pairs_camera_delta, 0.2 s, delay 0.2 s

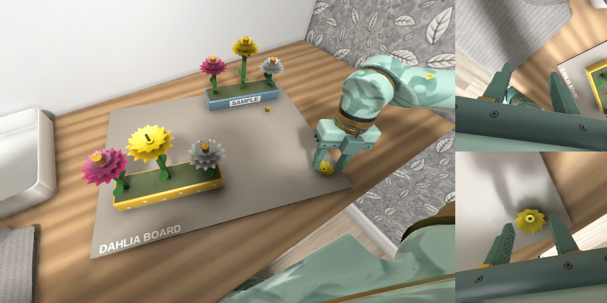R 254 32 476, -1 72 69, 100 4 -3, 50. L -399 129 146, 0 59 81, 47 -71 52, 52. Base. Head -24 54. Camera 1225, 0 -59 -81

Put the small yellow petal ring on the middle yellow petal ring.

R: position x=-1 y=+5 z=+7 rotation rx=+0.1 ry=+0.0 rz=+0.0 | L: position x=+0 y=+0 z=+0 | base forward=+0 left=+0 turn_left=+0.0 | head pan=+0.2 tilt=-0.1
